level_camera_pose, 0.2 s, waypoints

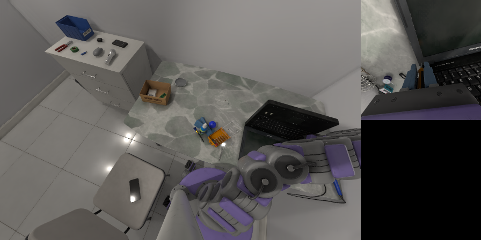R 750 737 204, 9 98 20, -89 -1 45, 19. Base. Camera 796, 0 89 45, 100 0 0
R688684301509598520411499545019 B500500500

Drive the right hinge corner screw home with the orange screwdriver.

R687687302508598520432491573000
